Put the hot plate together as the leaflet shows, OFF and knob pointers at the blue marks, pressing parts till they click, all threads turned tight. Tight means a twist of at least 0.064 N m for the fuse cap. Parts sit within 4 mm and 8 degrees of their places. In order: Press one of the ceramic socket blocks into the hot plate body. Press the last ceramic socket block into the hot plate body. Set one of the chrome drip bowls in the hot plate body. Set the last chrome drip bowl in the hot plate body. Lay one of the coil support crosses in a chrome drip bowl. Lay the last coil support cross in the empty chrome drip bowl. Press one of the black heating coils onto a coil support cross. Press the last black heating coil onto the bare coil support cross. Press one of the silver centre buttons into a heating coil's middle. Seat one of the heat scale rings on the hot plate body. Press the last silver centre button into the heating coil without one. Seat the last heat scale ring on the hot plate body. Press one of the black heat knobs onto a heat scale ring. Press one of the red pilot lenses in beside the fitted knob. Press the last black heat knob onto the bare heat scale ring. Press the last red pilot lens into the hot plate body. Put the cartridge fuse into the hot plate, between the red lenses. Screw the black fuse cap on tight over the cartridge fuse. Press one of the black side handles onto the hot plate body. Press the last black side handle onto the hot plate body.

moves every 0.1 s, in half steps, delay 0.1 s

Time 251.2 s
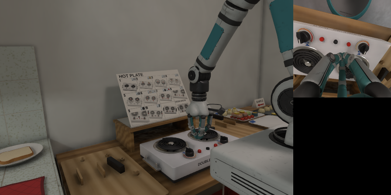C510 R558577442499600500402499522002t500492647i507498649m505507649r495509649l490497647e588439381

R525516496
R510516499
R502510501
hold
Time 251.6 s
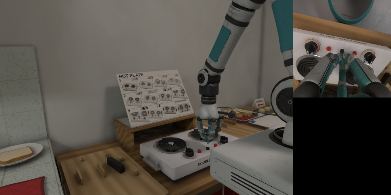C510 R562581442500600500402500522002t500492647i507498649m505507649r495509649l490497647e587439382

hold
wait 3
R500500500
hold
hold
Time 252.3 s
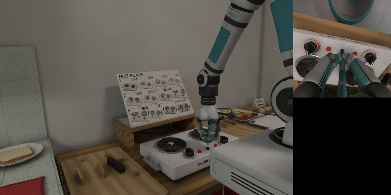C510 R562581442500600500402500522002t500492647i507498649m505507649r495509649l490497647e587439383

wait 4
R504502498
R505504496
R504506498
R503506499
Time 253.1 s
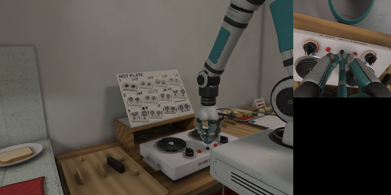C510 R562582441500600500402500522002t500492647i507498649m505507649r495509649l490497647e587439383

R503506499
R501508498
R501508498
R503508499t499506497i494503496m493490493r507493495l506503497
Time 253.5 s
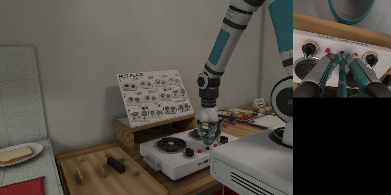C510 R562584441500600500402500522002t500492647i507498649m505507649r495509649l490497647e586440385

R503508499
R503508499
R503508499
R503508499
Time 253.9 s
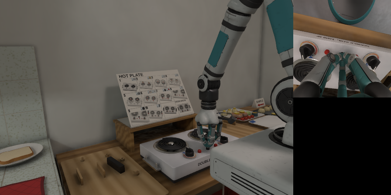C510 R562586441500600500402500522002t500492647i507498648m505507649r495509649l490498648e586440387

R501506498
hold
R503500499
hold
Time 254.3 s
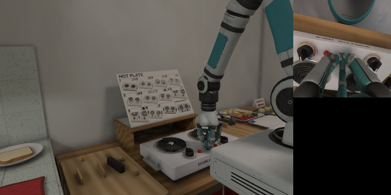C510 R562587441500600500402500522002t500492647i507498648m505507649r495509649l490498648e585441388

hold
Rt500503498i497501498m496495496r503496497l503501498
Rt500499500i500500501m500499500r500499500l501500500
Ri501500499m500501499r500501500l499500500
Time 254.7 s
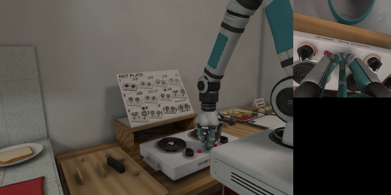C510 R562587441500600500402500522003t500492647i508498649m505508649r494509649l490498648e585441388

Ri501500499m501501499r500501500l499500500
Rt500499500r499501500l499500500
Ri502500499m501501499r499501499l498499499
Rt500495499i505498499m503504499r497504499l496498499
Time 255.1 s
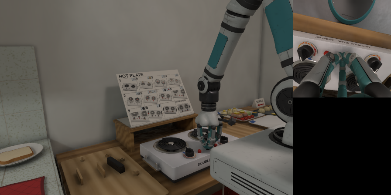C510 R562587441500600500402500522006t500490648i509498648m506509648r494510649l489498648e585441388

Rt500494499i506498499l495498499
Ri505498500m501503499r498502499l498499500
Rt500498500r499500499
Ri500499500m501500500r500499499
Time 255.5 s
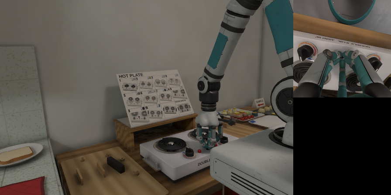C510 R562587441500600500402500522014t500485647i515496647m508512647r491513647l485496647e585441388

Rm501500500
Rr500499500
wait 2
R508486514t500497500i503499500m502502500r498503500l497498500
R515474534500496500500t500494500i506498500m504505500r496506500l494497500
R529476566500492500500t500491500i509497500m506508500r494508500l491497500
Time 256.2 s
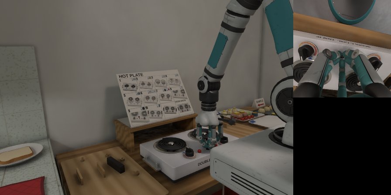C510 R563585444500600500402500522016t500483647i515495647m510513647r491513647l485495647e586441387

R539488592500490500500t500491500i509497500m506508500r494508500l491497500
R544494607500488500500l493498500
R545496610500484500500
R547496609502482501500
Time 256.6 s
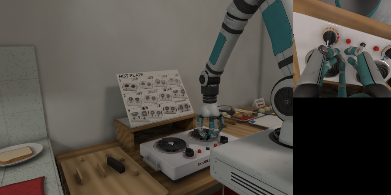C510 R571582465500600499401500513036t500474647i524492646m515521646r485521647l476492647e588445400

R546496608503482499500
R546496608501480498500
R546496608501480498500
R546496608503480499500
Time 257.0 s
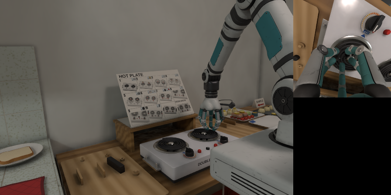C510 R581582489500600499400500498038t500473647i525492647m516522647r484522647l474492647e591454415

R546496608502480501500
R544496607502482501500
R544496607503482499500
R544498607503484499500
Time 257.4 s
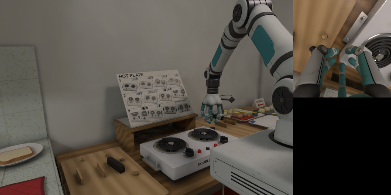C510 R591581514499600499401499483038t500473647i525492647m516522647r484522647l474492647e595467429

R543504604503486499500
R538526589503488499500
R528548567503490499500
R515552537503494499500
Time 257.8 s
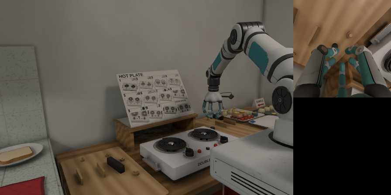C510 R600586535499600499404499473038t500473647i525492647m516522647r484522647l474492647e598487442

R505546512
R499532502502498501500
R498520499
R499510497
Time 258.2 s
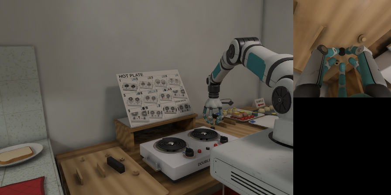C510 R601595539499600500405499470038t500473647i525492647m516522647r484522647l474492647e599494445

hold
hold
hold
hold
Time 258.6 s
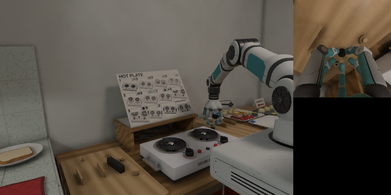C510 R601596539499600500405499470038t500473647i525492647m516522647r484522647l474492647e599493445

hold
R499496497
hold
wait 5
R498516499501500498500
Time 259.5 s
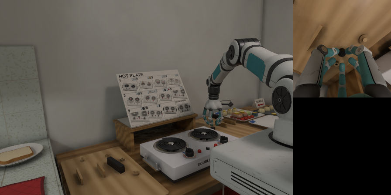C510 R601596539499600500405499470038t500473647i525492647m516522647r484522647l474492647e599493445

R496536500
R497536498
R499526497
R501512498
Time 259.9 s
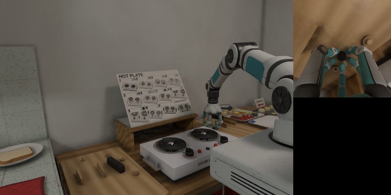C510 R601604539500600500405500470038t500473647i525492647m516522647r484522647l474492647e598497446

hold
hold
Rt500502500i498500500m499499500r501498500l502501500
Rt500506500i495501500m497496500r503496500l505502500
Rr503496500
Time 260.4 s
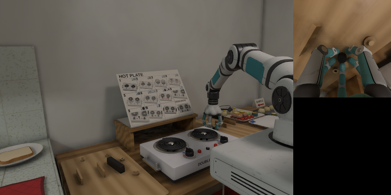C510 R601604539500600500405500470032t500477647i523492647m515520647r486520647l477493647e598498446

Rt500506500i495502500m497496500r503496500l505502500
Rt500506500i495502500m497496500r503495500l506502500
Rt500505500i495502500m497496500r503495500l506501500
Rt500500499i495502500m497496500r501499500l506502500
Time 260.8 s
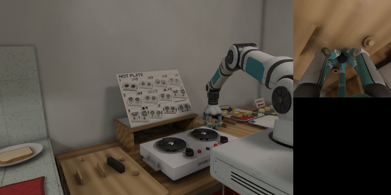C510 R601604539500600500405500470024t500481648i519494647m512517647r488517648l481494648e598498446

Rt500504498i496501498m497497498r503496497l504501497
Rt500507496i492503495m495493495r506492494l509503494
Rt500511495i488504492m492490492r509488492l513504491
Ri488504493m492490493l513504493
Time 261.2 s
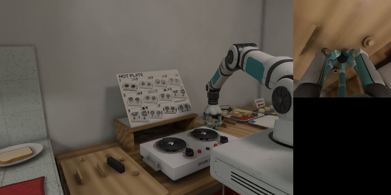C510 R601604539500600500405500470022t500482647i518494647m512516647r488516647l482494646e598498446

hold
Rl512504494
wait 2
R499474497
R499450495
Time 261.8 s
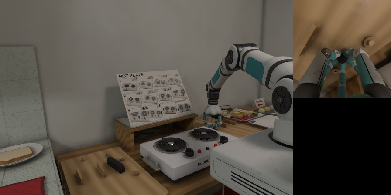C510 R601602539500600500405500470022t500483647i518494646m512516646r488516647l482494647e598496446

R492426482500490500500
R486416461498480499500
R476424435500472500500
R465444413500466500500
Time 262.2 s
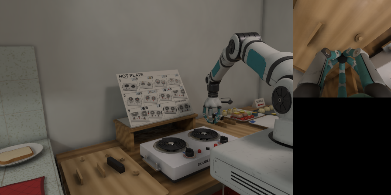C510 R599587533500600500408500460022t500483647i518494646m512516646r488516647l482494647e597479438

R459462400498462499500
R459476395498458499500
R459486395500456500500
R459492395499454502500
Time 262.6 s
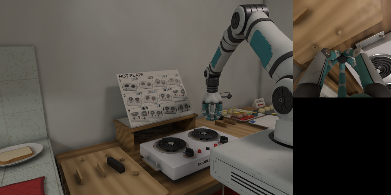C510 R589580508501600501427501431022t500483647i518494646m512516646r488516647l482494647e593461423

R459494392497452501500
R460496393498452499500
R459496395498452499500r507488494l512505494
R459496395497452501500
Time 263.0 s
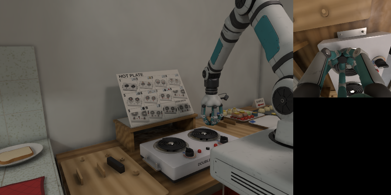C510 R579579485501600501458501409022t500483647i518494646m512516646r488516647l482494647e590450408

R459496395499454502500
R460498393499458502500
R460498393499460502500
R460500398499464502500
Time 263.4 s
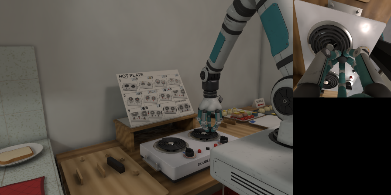C510 R571579464500600501486501401022t500483647i517494646m512516646r488516647l482495647e588442393

R465502405498472499500
R471504418498478499500
R479510441499486502500
R486516464499492502500
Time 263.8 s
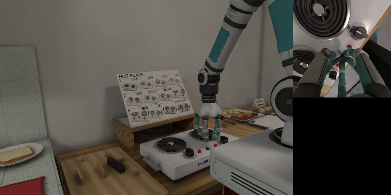C510 R563581443500600501508501400022t500483647i517494646m512516646r488516647l482495647e587439383

R496518484
R500516496
R503508499
R503502499t500509496m493490494r508489493l512505493
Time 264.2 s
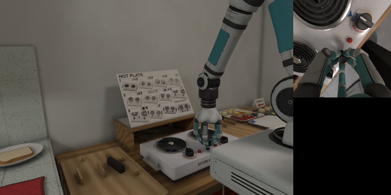C510 R562584441500600501510501400022t500483647i517494646m512516646r488516647l482495647e586440385

hold
hold
hold
hold
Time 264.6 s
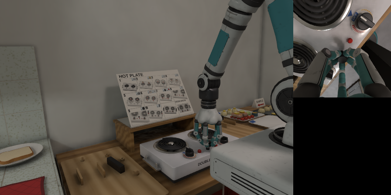C510 R562584441500600500509500400022t500483647i518494646m512516646r488516647l482495647e586440385

R502500501
R503500502
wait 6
R502500501
R501502503
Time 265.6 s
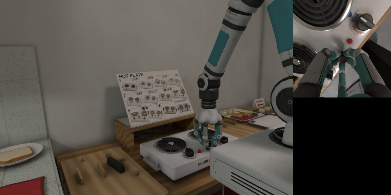C510 R562584442500600500509500400022t500483647i518494646m512516646r488516647l482495647e586440385

R501504503
R502504501
R502504501
R503506499
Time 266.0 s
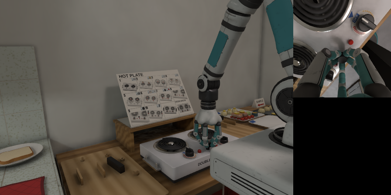C510 R562585442500600500509500400022t500483647i518494646m512516646r488516647l482495647e585441387

R501508498
R501510498
hold
R503502499
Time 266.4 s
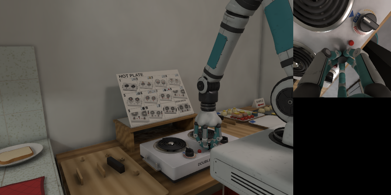C510 R562588442500600500509500400022t500483647i518494646m512516646r488516647l482495647e585441389

hold
Rm491491494r508489493
hold
R503500499498524499500
R503500499497566501500
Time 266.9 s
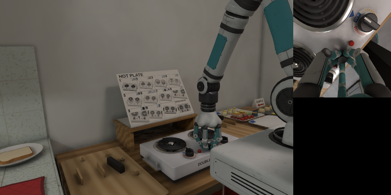C510 R562588442500600500502500400022t500483647i517494646m511516646r488516647l482495647e585441389

R503500499500592500500
R503500499500600500500
R503500499500602500500
R503500499500602500500
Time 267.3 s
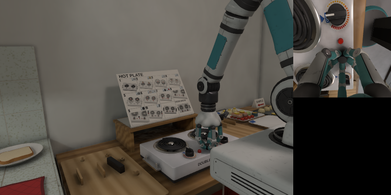C510 R562588442500600500427500432022t500483647i517494646m512516647r488517647l482495647e585441389

R501500498500602500500
R501500498500602500500
R501500498500600500500
R501500498500600500500
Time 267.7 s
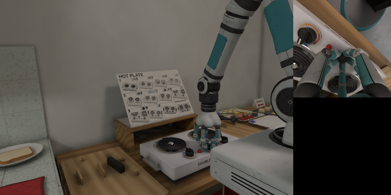C510 R562588442500600500400500494022t500483647i517494646m512516646r488516647l482495647e585441389

R501500498500602500500
R501500498500602500500
R501500498500602500500
R500500500500602500500
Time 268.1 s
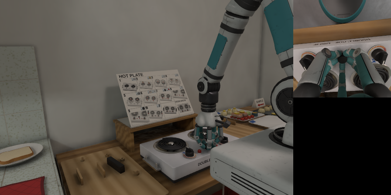C510 R562588442500600500425500566022t500483647i517494646m512516646r488517647l482495647e585441389

R500500500500602500500
R500500500502602501500
R500500500502602501500
R502500501500602500500
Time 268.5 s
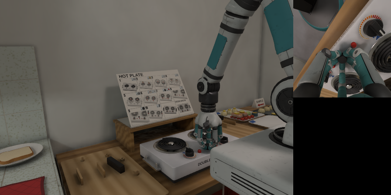C510 R562588442500600500504500600022t500483647i517494646m512516646r488516647l482495647e585441388

R502500501500602500500
R502500501500600500500
R502500501500600500500
R502500501500602500500
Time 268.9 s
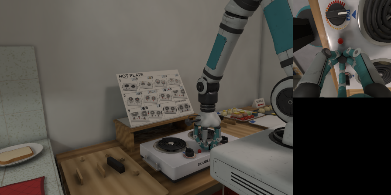C510 R562588442501600500573500568022t500483647i517494646m512516646r488516647l482495647e584441389

R502500501502602501500
R502500501502602501500
R503500502500602500500
R503500502500602500500
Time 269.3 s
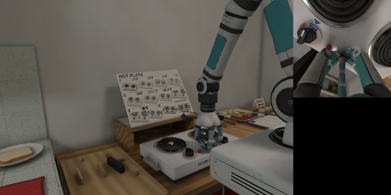C510 R562588442500600500600500506022t500483647i517494646m512516646r488516647l482495647e584441389

R502500501500602500500
R504500500500602500500
R504500500500600500500
R503500499500590500500t500509495i489504494m492490493r508488493l512504494
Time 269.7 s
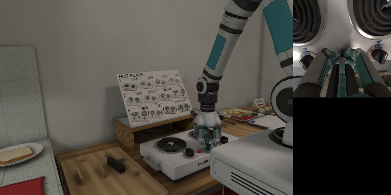C510 R562588442500600500575500434022t500483647i517494646m511516646r488516647l482495647e584441389

R503500499500554500500
hold
R503500499500502500500
hold
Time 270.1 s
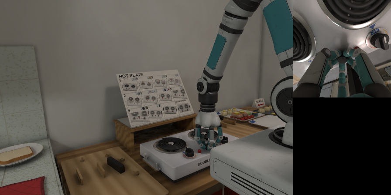C510 R562588442500600499557499418023t500482647i518494646m512516646r488517647l482494647e584441389

Rt500506497i492503496m494493496r506492495l508503496
Rt500502499i498501499m498498499r502498499l502501499
Rt500499500i501500500m500501500r500501500l499500500
Rm500501500
Rt500499500i501500500m501501500r499500500
Rr499500500l499500500
Rt500497500i503499500m502503500r498503500l497499500
Rt500493499i505498499m503504499r497504499l495498499
Rt500494500i504498500m502503500
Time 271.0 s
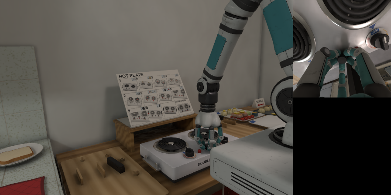C510 R562588442500600499557499418031t500478647i521493646m514519646r485520647l478493647e584441389

Rt500497500m501501500r500501500l498499500
hold
hold
R501498498502490501500
R501498498502452501500
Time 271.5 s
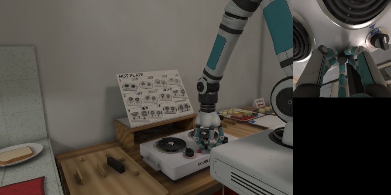C510 R562588442500600500560500420035t500475647i523492646m515521646r485521647l476492647e584441389

R501498498500414500500
R503498499500400500500
R503498499500398500500
R501498498500396500500
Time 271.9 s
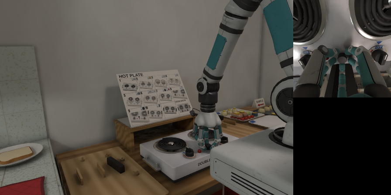C510 R562588442500600500595500469034t500475647i523492646m515521646r485521647l476492647e585441389

R501498498500396500500
R503498499500398500500
R503498499500398500500
R503500499500396500500
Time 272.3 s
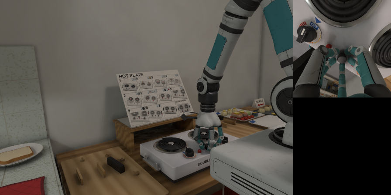C510 R562588442500600500588500547034t500475647i523492646m515521646r485521647l476492647e585441389

R501500498500396500500
R503498499500398500500
R503498499500398500500
R504498498500396500500
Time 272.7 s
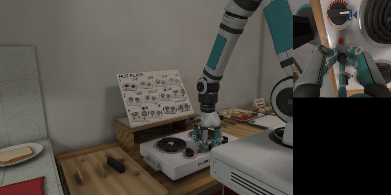C510 R562588442500600501529499596034t500475647i523492646m515521646r485521647l476492647e585441389

R503498499500396500500
R503498499500398500500
R503500499498398499500
R503500499500396500500
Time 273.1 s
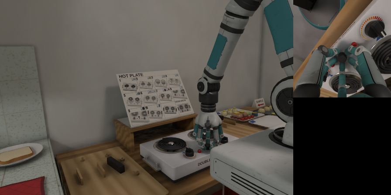C510 R562588442500600500451500587034t500475647i523492646m515521646r485521647l476492647e585441389

R500498500500396500500
R501498498500398500500
R503500499500398500500
R503498499500398500500
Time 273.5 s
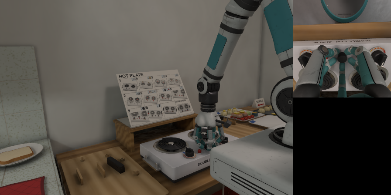C510 R562588442500600500401500517034t500475647i523492646m515521646r485521647l476492647e585441389

R502498501500396500500
R502498501500396500500
R503498499500398500500
R501498498500398500500
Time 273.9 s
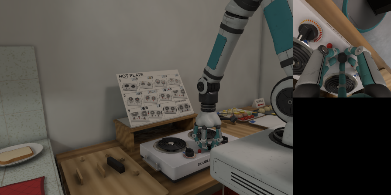C510 R562588442500600500414500449034t500475647i523492646m515521646r485521647l476492647e585441389

R501500498500396500500
R502500501500396500500t500501500i500501500r501498500l501500500
R502498501500398500500t500505500i496502500m498497500r503496500l505501500
R501498498500398500500t500505500m497496500r503495500
